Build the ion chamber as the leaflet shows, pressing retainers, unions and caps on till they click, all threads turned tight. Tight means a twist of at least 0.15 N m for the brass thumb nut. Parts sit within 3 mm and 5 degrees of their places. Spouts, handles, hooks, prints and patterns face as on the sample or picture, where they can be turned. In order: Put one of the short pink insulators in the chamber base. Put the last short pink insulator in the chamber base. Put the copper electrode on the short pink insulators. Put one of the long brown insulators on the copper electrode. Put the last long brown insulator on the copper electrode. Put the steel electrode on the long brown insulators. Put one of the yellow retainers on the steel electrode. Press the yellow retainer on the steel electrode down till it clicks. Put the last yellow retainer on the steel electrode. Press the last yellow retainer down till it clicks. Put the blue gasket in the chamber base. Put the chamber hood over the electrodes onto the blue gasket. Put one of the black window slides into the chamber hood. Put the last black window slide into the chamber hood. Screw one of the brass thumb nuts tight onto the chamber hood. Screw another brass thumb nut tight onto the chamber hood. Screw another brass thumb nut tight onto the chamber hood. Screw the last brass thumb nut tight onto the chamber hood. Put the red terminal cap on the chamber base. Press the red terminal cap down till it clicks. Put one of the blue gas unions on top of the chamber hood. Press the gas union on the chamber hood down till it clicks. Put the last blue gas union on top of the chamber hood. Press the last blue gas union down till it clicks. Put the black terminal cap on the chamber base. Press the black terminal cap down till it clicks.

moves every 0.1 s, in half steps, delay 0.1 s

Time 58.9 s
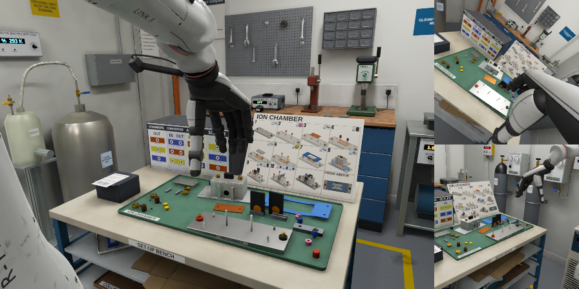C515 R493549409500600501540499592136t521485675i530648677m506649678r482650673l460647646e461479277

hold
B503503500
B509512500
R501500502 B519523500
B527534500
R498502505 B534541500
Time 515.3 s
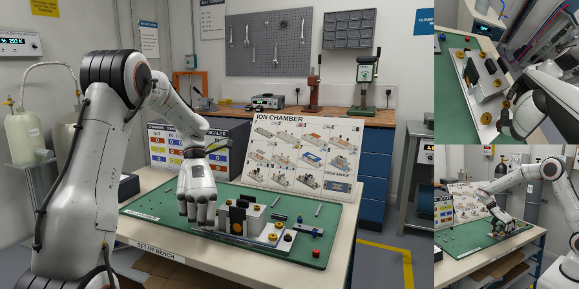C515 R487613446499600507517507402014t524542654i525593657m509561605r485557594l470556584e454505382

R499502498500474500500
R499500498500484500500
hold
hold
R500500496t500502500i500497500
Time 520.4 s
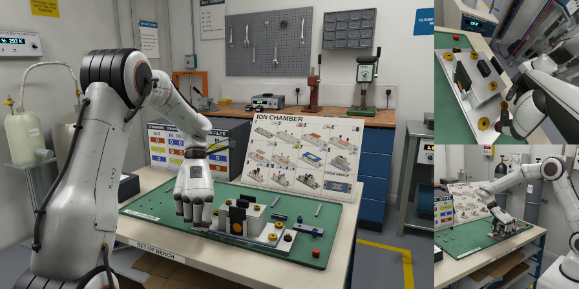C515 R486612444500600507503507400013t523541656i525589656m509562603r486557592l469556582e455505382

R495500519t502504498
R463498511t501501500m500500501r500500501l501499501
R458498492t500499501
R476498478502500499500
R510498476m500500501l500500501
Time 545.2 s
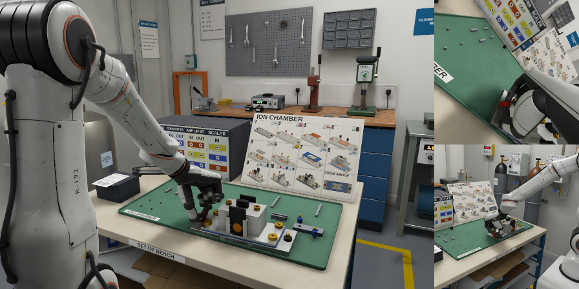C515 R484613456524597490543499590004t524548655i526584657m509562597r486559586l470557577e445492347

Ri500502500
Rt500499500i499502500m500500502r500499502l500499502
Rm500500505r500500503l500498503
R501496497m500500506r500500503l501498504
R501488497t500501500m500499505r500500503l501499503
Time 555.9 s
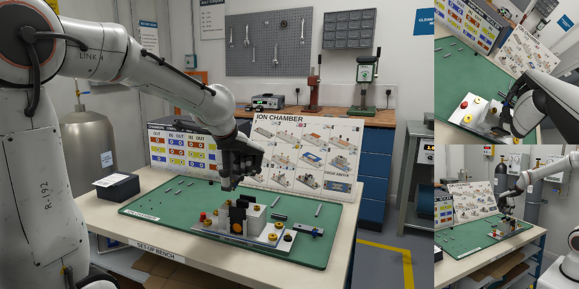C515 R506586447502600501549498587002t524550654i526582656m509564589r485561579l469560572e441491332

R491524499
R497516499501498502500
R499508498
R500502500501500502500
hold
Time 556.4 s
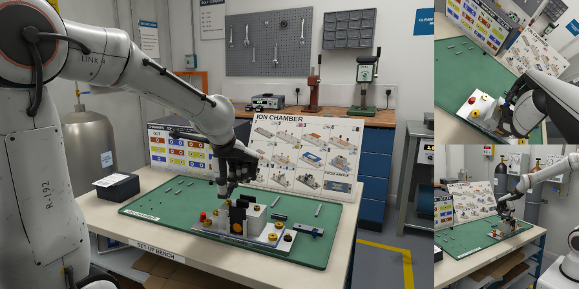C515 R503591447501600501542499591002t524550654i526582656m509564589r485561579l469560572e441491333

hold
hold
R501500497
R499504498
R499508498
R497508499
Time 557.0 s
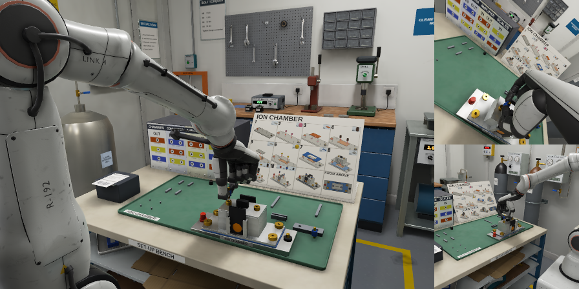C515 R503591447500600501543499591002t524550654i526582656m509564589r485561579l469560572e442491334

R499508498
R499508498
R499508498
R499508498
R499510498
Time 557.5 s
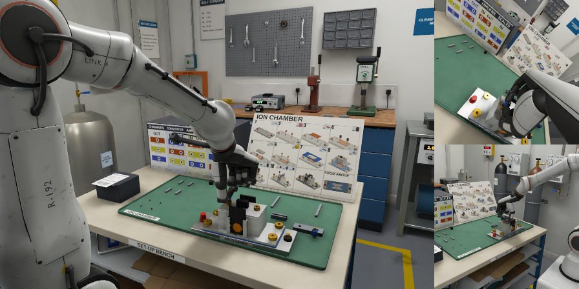C515 R503594447500600501543499591001t524550654i526582656m509564589r485561579l469560572e442491334

R499510498
R499508498
hold
R500498500
hold
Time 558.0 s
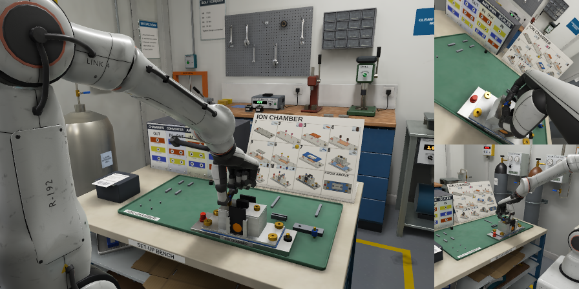C515 R503595447500600501543499590001t524550654i526582656m509564589r485561579l469560572e442491335

R499500498
hold
hold
Rt501504499
Rt500502499i500498499
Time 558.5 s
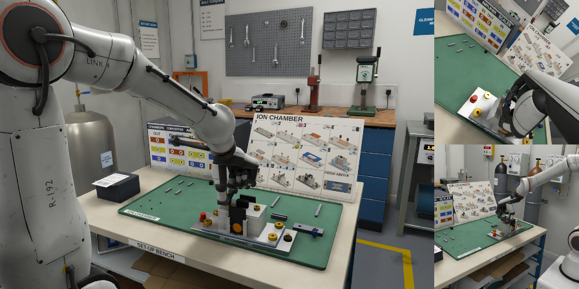C515 R503595447500600501543499591001t524550654i526582656m509564589r485561579l469560572e442491335

Rt500499500i500501500
hold
Rt500498500i500502500
Rt500498500i500502500
hold
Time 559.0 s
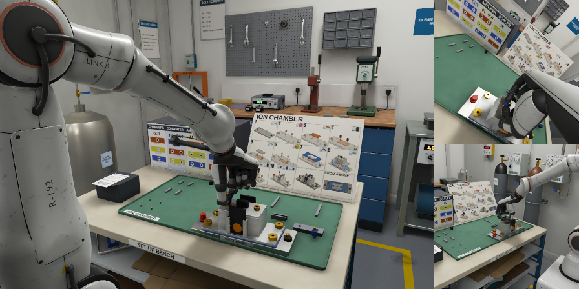C515 R503595447500600501543499591004t524549654i526584656m509564589r485561579l469560572e442491335

Ri499502500m500499503r500499502l500499502
Rm500499508
R502494499i500501500m500499508r500497509l501497507
R502488499m499500509r500498506l501498504
R500482500m500500503r501496506l501498508
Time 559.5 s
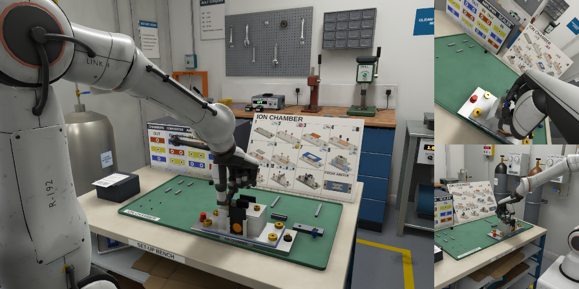C515 R503595447500600501543499591006t524547654i525586657m509563597r486558585l469557577e442491335

R500480500t501501501i500499500m500499508r500499507l501499507
R502484499t500505500i500495500m500499506
R502492499t500505500
Rt500504500i501495500
Rt500503500i500495500
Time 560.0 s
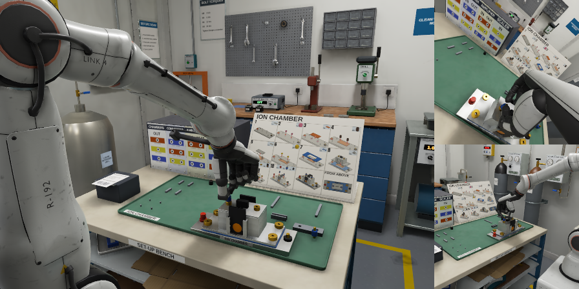C515 R503591447500600501543499590000t524551654i525583657m509561605r486557593l470556585e442491334

Ri500495500
Rt500503500i500495500
Rt501502499i501496498l501500499
R500504500t501502498m500500498r500501498l501500498
R499508498t501504498i501495497m500500497l500500497
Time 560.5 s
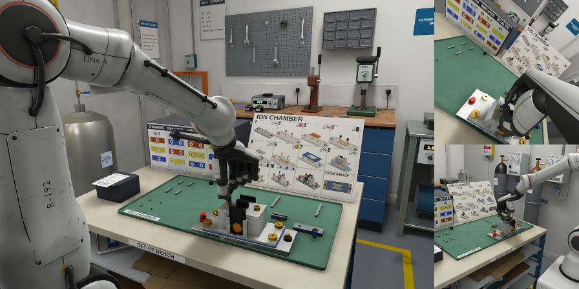C515 R503591447500600501543499590000t524553655i526578657m509561605r486557593l470556584e442491334

R499510498m500500497r500501497
R501512497t500504499i500496499m500500497l500500498
R499516498t501505498r500500498
R499520498t501506498i501496499m500500498r500500498l501501498
R499524498
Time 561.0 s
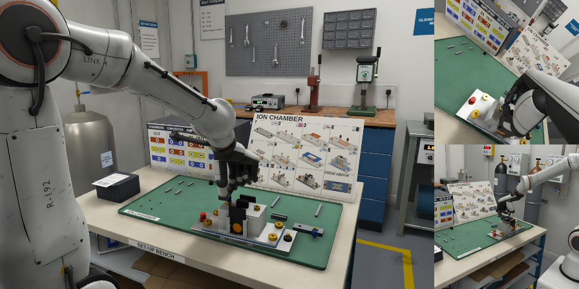C515 R503592448501600502543498590000t524553653i527576655m509562601r486558589l469556581e442491334

R498528496t501507498i501494498m500500498r500501498
R498532496
R498536496t501508498m500500498l500500499
R498540496
R498544496t501510499i501493499r500500499
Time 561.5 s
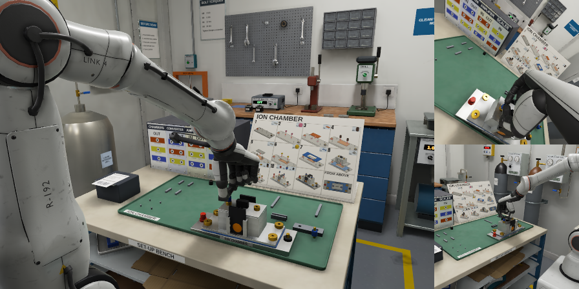C515 R503593448501600503543497590000t524553652i527576653m509562598r486558587l470557579e442491334

R498546494
R501502502500500500500t502511499i501492499m500501499r500500498l501500499
hold
R503506503t502512496i502491496m500500498l501501499
Rt502513495i502491495r499501499l500501499
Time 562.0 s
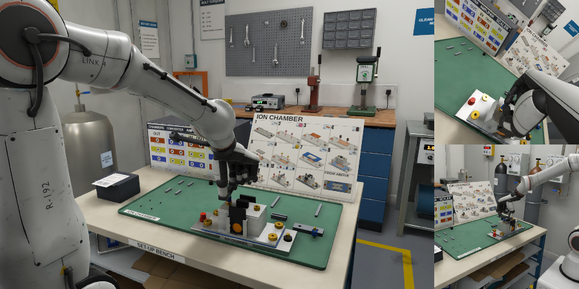C515 R503592448501600503543497590000t524553654i527575655m509563597r486558586l470557578e442491334

Rt502514494i502490494
Rt502515494m500501499r500501499l500500499
R501506502t501507497i500495497m500500499
R501504502t500500501i499500500m500500501r500499500l501500500
Rt500499500i500501500r500499501
Rt500498500i500502500m500500501l500500501
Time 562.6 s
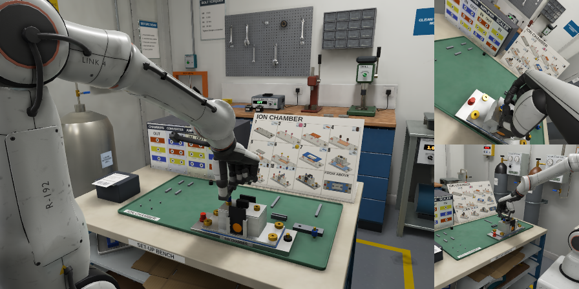C515 R504592448501600503543497590000t524552654i528575655m509562595r486559585l469558577e442491334

Rt500498500i500503500
Rt500497500i500503500
Rt501496501i500504501
Ri500502500
hold
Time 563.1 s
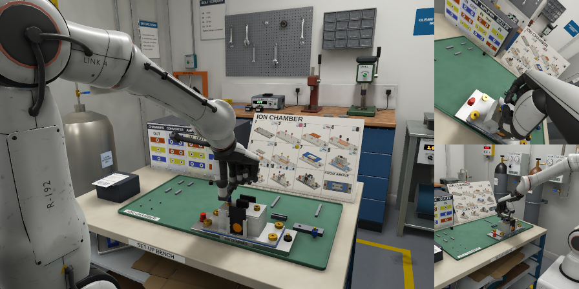C515 R504592448501600503543497590000t524549653i528579655m509562596r486558586l469558577e442491334

R502496499t500497502
R504486498500504500500
R511480495500510500500t500493501i499508500m500500503r500500503l501500502
R520482492500516500500t500497500i498508501m500500506r500498504l501498504
R528490490498524501500t500499500i498507501m500500507r500498504l501498504
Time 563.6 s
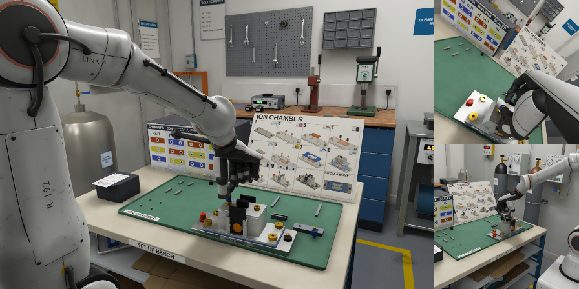C515 R505590448501600503546497589005t525545654i527581655m509562597r486558586l469557578e441491333

R535496490498530501500t500502500m499500505r500500503l501498504
R539500490499532498500m499500503r500500503l500500503
R540504488499534498500i499500500m500500502r500500503l500500502
R544506486499536498500i499500500r500500502
R547506487497538499500m500500501l501500501
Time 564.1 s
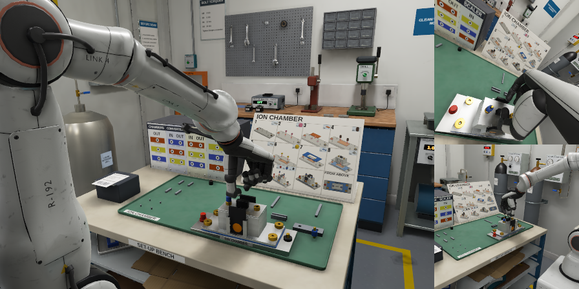C515 R514589445500600502568498573009t525545654i525588656m509562604r486557592l469555584e442491335

R550508486497540499500
R557512485499546498500
R560516482499550498500
R562516483497552499500
R564516482497554497500
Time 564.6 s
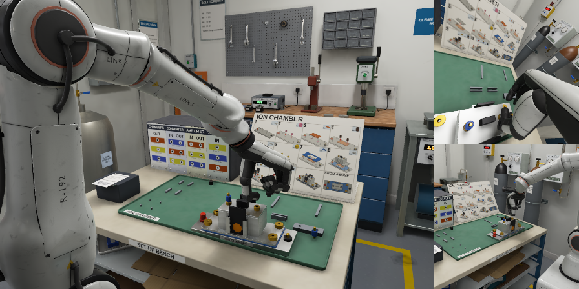C515 R528592441500600502592499540009t525545654i525589656m509562605r486557593l470555585e447491342

R564516482497554497500
R564518482497554499500
R564522482497554499500
R564524482497554499500
R562526483499552498500
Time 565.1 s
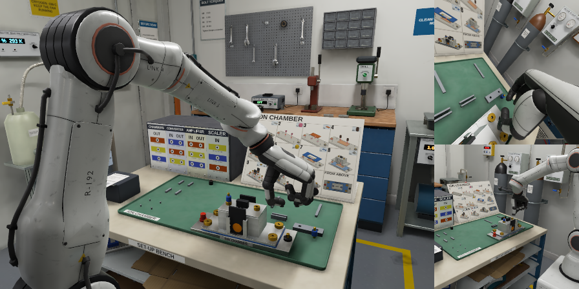C515 R546597437500600501600500491009t525545654i525589656m509562605r486557593l470555585e457495356

R556528483499548498500
R546532485497540499500
R532530489497528499500
R519526494500516500500
R507518497500508500500
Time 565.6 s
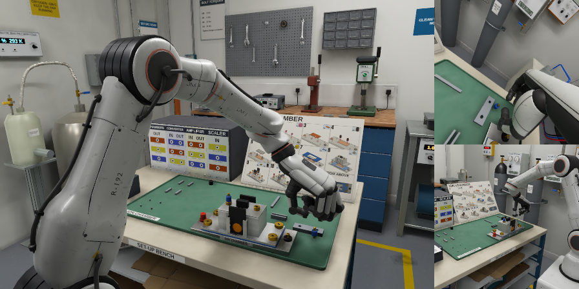C515 R560604433500600500588500453009t525545654i525589656m509562605r486557593l470555585e469502369

R501510497
R499504498
hold
hold
R501508502
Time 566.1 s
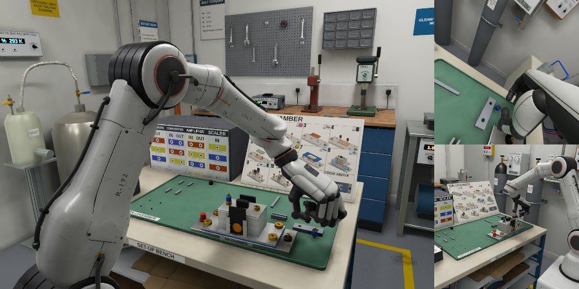C515 R561607433500600500586500449009t525545654i525589656m509562605r486557593l470555585e471503371

R500518506501500497500
R501528508
R501532508
R502530504
R500522500
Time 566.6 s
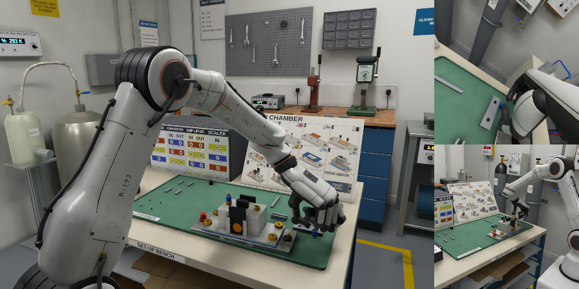C515 R562613435501600501586499449009t525545654i525589656m509562605r486557593l470555585e472505373

R499510498
R499506498
hold
hold
Rt499503500i500498500
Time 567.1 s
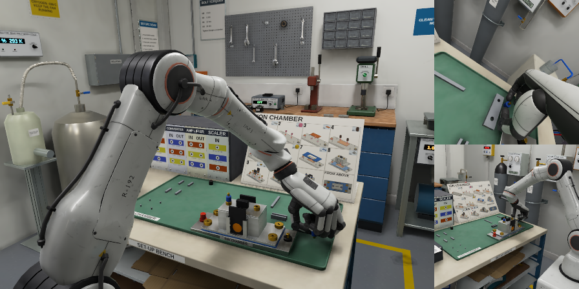C515 R562617435501600501586499449009t525545654i525589656m509562605r486557593l470555585e473506375

Rt500505500i501495500
hold
Rt500503500i500495500
Rt500502500i500495500
Rt500498500i499500500
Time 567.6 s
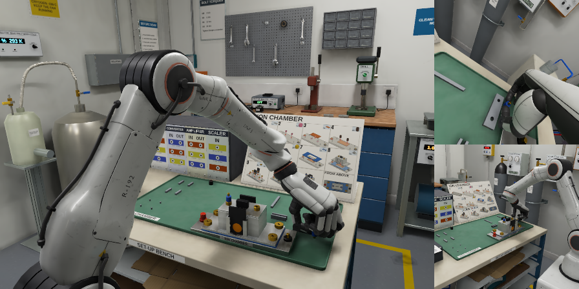C515 R562617435501600501586499449002t524549655i525584657m509562605r486557593l470555585e473506375

Rt500500499i500498499m500500499l500500499
Rt501503498i501497497m500500496r500500496l500500496
Ri501495497m500500495l501500496
Rt501505498i501495498m500500495r500500496l501501496
Rt500504499m500500495r500500496l501501496
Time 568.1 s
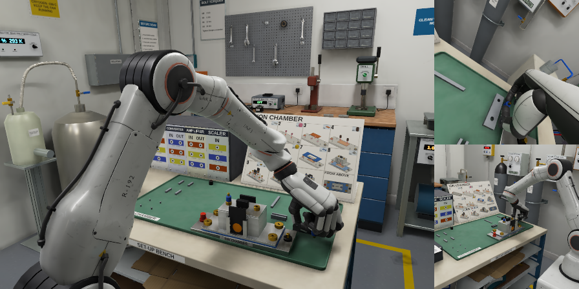C515 R562617435501600501586499449001t525549654i526582655m509562601r486557590l470555581e473506375

Rm500500496r500500496
Rm500500496r500501496l500501497
R499496498500498500500t500505499m500500496r499501496l500501497
R495486498500496500500m500500496r499501496l500501497
R491474499500492500500t501505498m500500496r499501496l500501497
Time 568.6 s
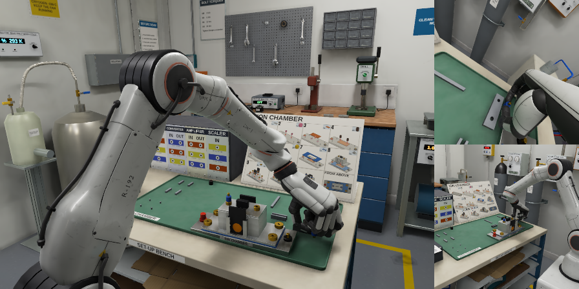C515 R562616435501600501587499450001t524550654i526582656m509562594r486557584l470557576e473506374

R478464500500478500500
R468460500500466500500m500501497r500502498l500501498
R457456500500454500500
R451458503500448500500
R449458502500444500500m500501500r499502499
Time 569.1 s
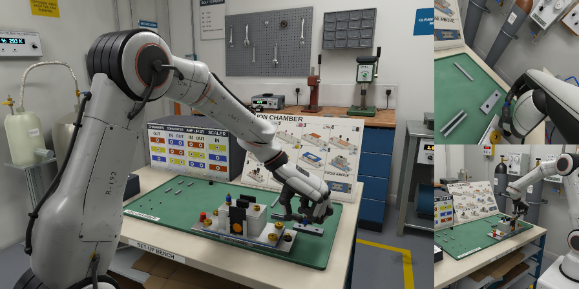C515 R554607436501600500598499478001t524550654i526582656m509563589r486559580l469559572e465499365

R449462502501444502500
R449464502501444502500
R450466504503446501500
R451468503503446501500
R457470500501452502500
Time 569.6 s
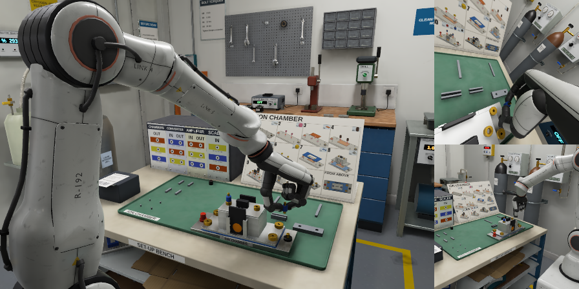C515 R540598437502600500595498530001t524550654i526582656m509564589r485561579l469559572e453493349

R461474501501456502500
R465478504501462502500
R467482503502464504500
R468484502502466504500
R472486501501468502500
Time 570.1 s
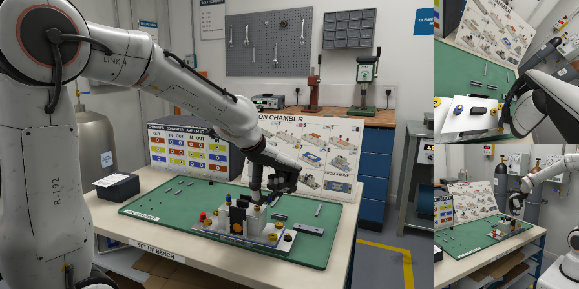C515 R530592437502600500577499564001t524550654i526582656m509564589r485561579l469559572e446491339

R473486503501470502500
R475492502502474504500
R481496501502480504500
R487500501501486502500
R492502501501492502500
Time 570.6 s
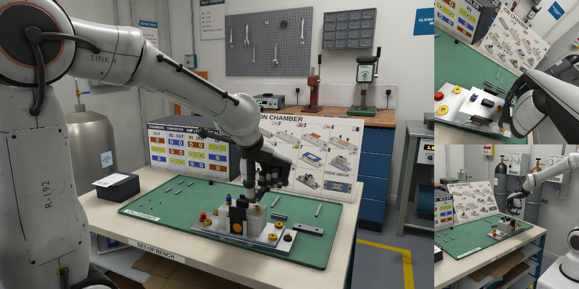C515 R523590438502600500560499580001t524550654i526582656m509564589r485561579l469559572e443491336

R496504500501496502500
R497506499
hold
hold
hold
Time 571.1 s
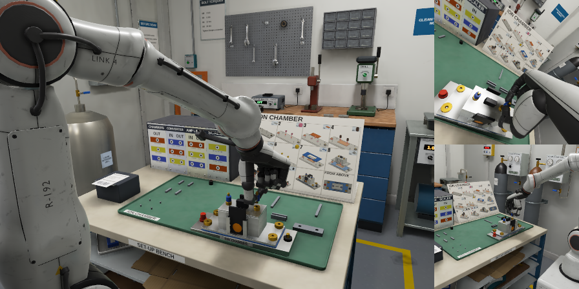C515 R522591438501600501557499582001t524550654i526582656m509564589r485561579l469559572e443491336

R499500498
R499504498501500502500
R498508496
R498508496
R498508496
R499508498
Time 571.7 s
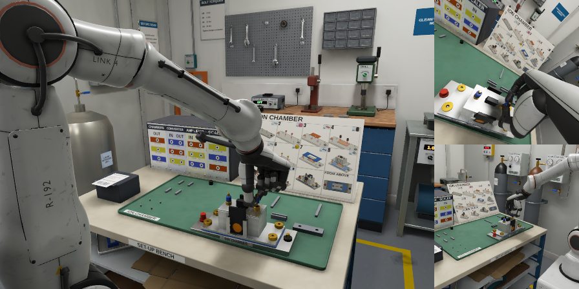C515 R522593438500600501557499582001t524550654i526582656m509564589r485561579l469559572e443491336

R500508500
R500508500
R499512498
R499498498
hold
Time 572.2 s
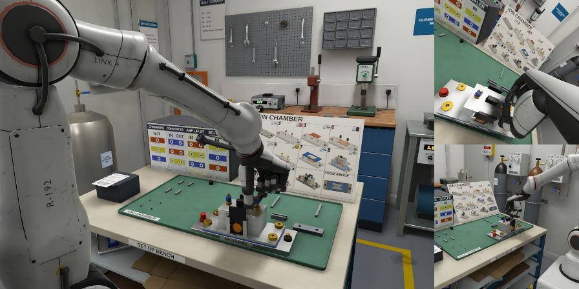C515 R522594438500600501557499582001t524551653i526582655m509564589r485561579l469559572e444491337

R500498500
hold
hold
R499500498
R499504498
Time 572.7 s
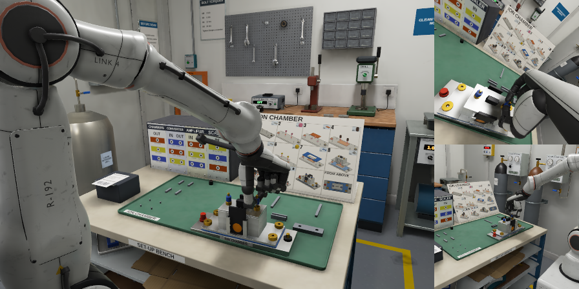C515 R522594438500600501557499582001t524550654i526582656m509564589r485561579l469559572e444491336

R500506500
R500510500
R499498498
R499498498
hold
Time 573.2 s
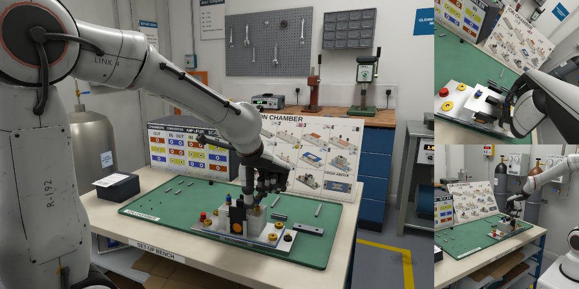C515 R522594438500600501557499582001t524551653i526582656m509564589r485561579l469559572e444491336

hold
hold
R501504502
R501506502
R498506501
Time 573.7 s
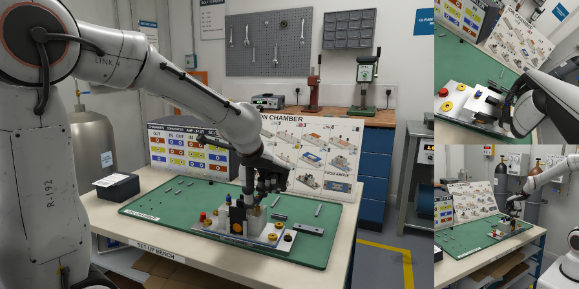C515 R522594438500600501557499582001t524551653i526582656m509564589r485561579l469559572e444491337

R496506500
R495506498
R496506495
R498506494
R500506494
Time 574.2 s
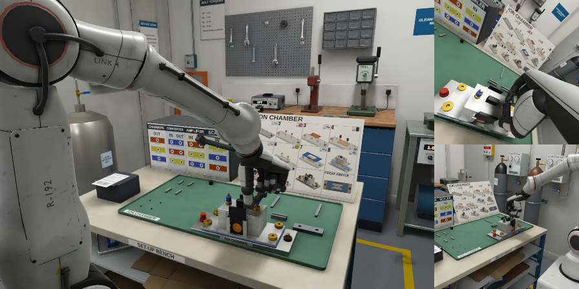C515 R522594438500600501557499582001t524551653i526582656m509564589r485561579l469559572e444491336

R502506495
R503506497
R502506499
R503504501
R501504502
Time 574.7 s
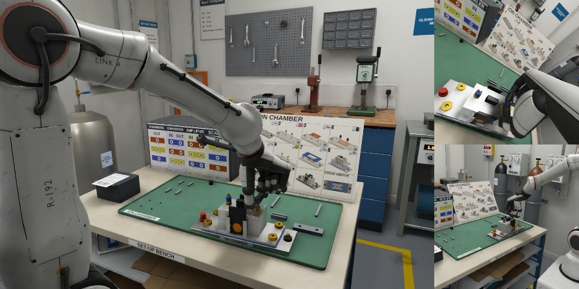C515 R522594438500600501557499582001t525551653i526582656m509564589r485561579l469559572e444491337

R498504501
R496502500
R497498497
hold
hold
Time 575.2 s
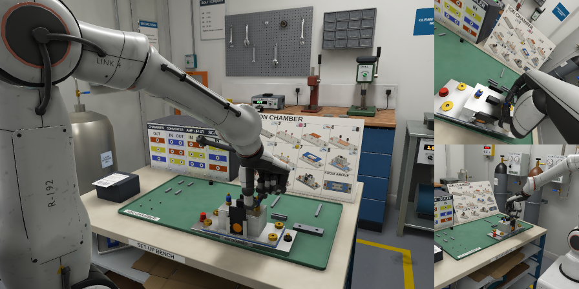C515 R522595438500600501557499582001t525550654i526582656m509564589r485561579l469559572e444491337

R499500498
Rt500502499i500496499
Rt500501500i500498500m500500502r500500502l501500502
R499502498m500499504r500499503l501499503
R499504498m500499505r500499504l501499504
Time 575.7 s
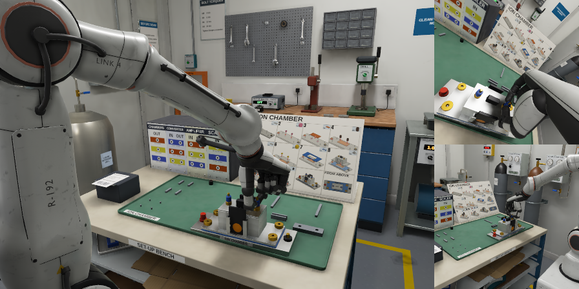C515 R522595438500600501557499582002t524550654i526582657m509564590r485560581l469559573e444491337

R499506498m500499504r500499503l501499503
R499506498
Ri500497499
Rt500503499l501500500
R500498500m500501499r500500499l501500499
Rm500501498r500500498
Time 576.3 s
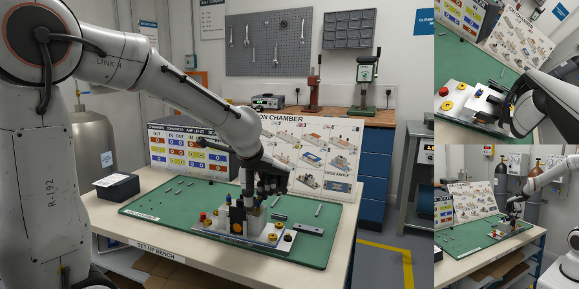C515 R522596438500600501557499582001t524550654i526582656m509562595r486559585l469558577e444491337

R499500498l500501499
hold
hold
Rt500501499i500498499
Rt500500499i500499500l500499500
